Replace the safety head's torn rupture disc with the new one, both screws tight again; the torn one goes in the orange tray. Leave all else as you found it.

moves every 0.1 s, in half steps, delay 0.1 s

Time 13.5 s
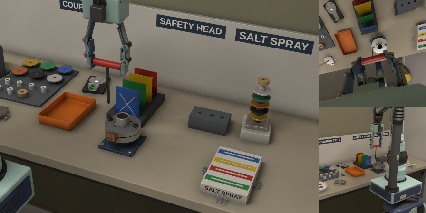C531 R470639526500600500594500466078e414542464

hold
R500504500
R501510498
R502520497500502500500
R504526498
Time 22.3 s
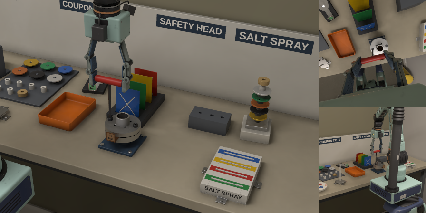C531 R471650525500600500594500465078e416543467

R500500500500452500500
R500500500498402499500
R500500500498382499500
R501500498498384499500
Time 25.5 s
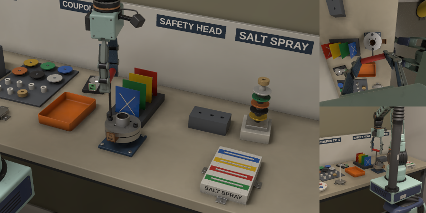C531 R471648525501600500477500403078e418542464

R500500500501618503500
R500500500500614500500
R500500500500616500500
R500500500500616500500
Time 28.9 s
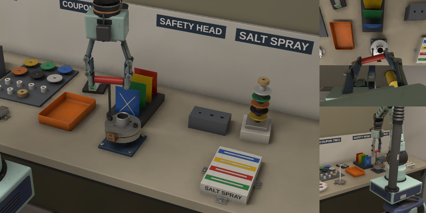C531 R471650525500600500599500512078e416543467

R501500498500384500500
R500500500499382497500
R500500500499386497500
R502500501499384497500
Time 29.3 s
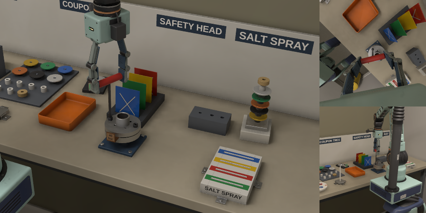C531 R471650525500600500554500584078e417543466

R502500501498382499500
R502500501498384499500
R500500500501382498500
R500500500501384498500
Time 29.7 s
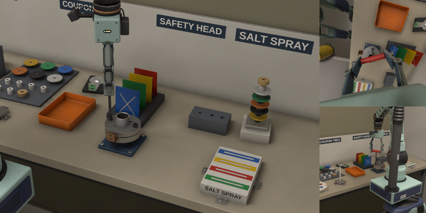C531 R471650525500600500468500595078e417543466

R502500501498382499500
R502500501498380499500
R500500500501382498500
R500500500501384498500
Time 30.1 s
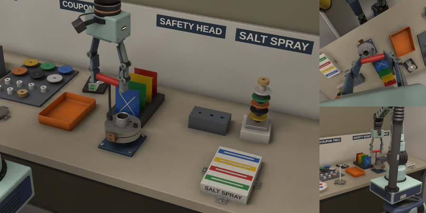C531 R471650525499600500410500544078e418543466

R502500501499382497500
R502500501499382497500
R502500501501384498500
R502500501501382498500
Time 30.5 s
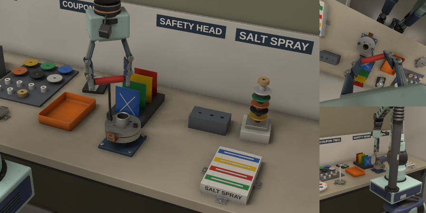C531 R471650525499600500409499460078e418543465

R502500501499382497500
R502500501499384497500
R502500501501382498500
R500500500501392498500
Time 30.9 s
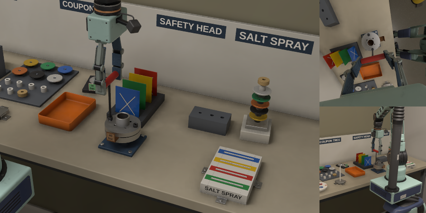C531 R471650525500600499475499403078e419543465

R500496500501436498500
R500494500501484498500
R500488500
R500488500500510500500
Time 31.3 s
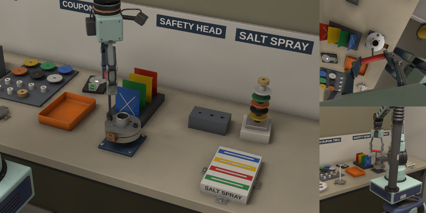C531 R471649525500600499524499403078e418543464

R500494500500550500500
R500498500502594501500
R500500500502612501500
R500500500501614503500
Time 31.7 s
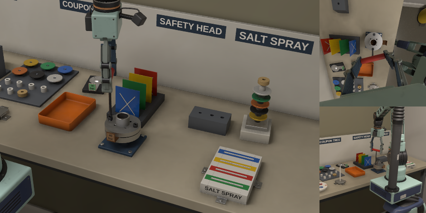C531 R471648525500600500487500401078e418542464

R500500500499616502500
R500500500499616502500
R500500500500616500500
R500500500502618501500
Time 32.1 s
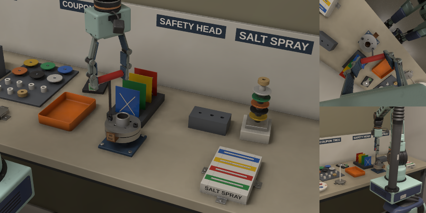C531 R471648525500600500416500446078e418543465

R498500499502616501500
R498500499500614500500
R500500500500614500500
R500500500502618501500
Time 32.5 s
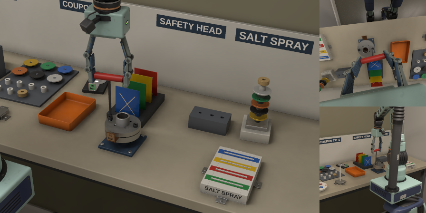C531 R471648525500600500405500531078e417542465

R500500500502618501500
R500498500502618501500
R500500500501618503500
R500500500501614503500
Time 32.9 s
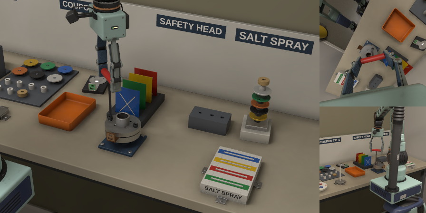C531 R471648525500600501475499597078e417542465

R502500501500614500500
R499500502500616500500
R500500500500618500500
R500500500502618501500
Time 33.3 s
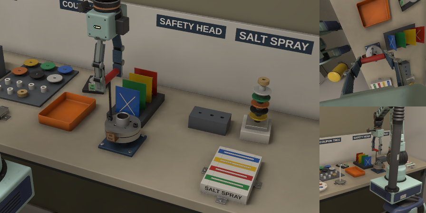C531 R471648525500600500549500587078e416542465

R500498500502616501500
R500498500500618500500
R500500500500616500500
R500500500500608500500
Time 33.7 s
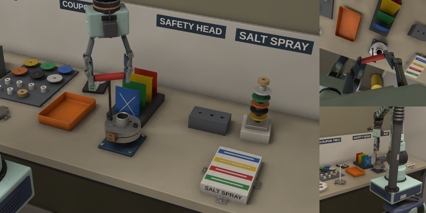C531 R471648525501600500599499516078e416542466

R500500500500568500500
R500502500
R500504500
R500506500502500501500
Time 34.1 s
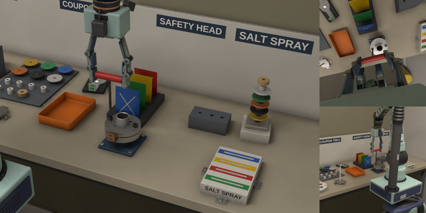C531 R471648525501600499594499465078e416543466

R500508500
R500510500500500500500
hold
hold
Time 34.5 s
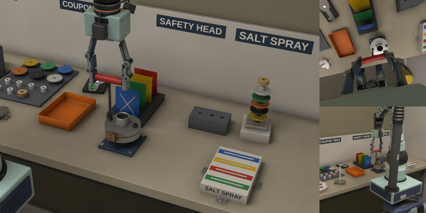C531 R471650525500600500594500465078e416543467

hold
R500500500500452500500
R500500500498402499500
R500500500499386497500
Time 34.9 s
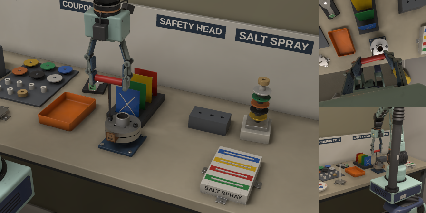C531 R471650525500600500598500479078e416543467

R501500498501382498500
R503500499500380500500
R502500501498384499500
R500500500499384497500
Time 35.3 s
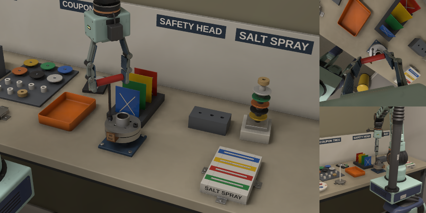C531 R471650525500600501578500563078e417543466

R500500500499384497500
R502500501499384497500
R502500501501384498500
R502500501501384498500
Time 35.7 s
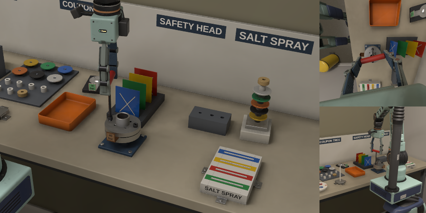C531 R471650525500600500500500600078e417543466

R500500500501384498500
R500500500499382497500
R500500500498384499500
R502500501498382499500
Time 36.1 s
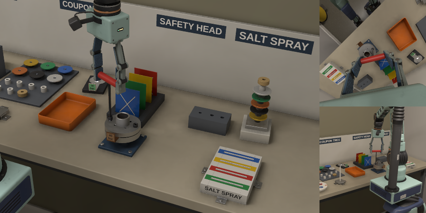C531 R471650525500600500416500554078e418543465

R502500501498384499500
R500500500499382497500
R500500500501384498500
R503500499501382498500
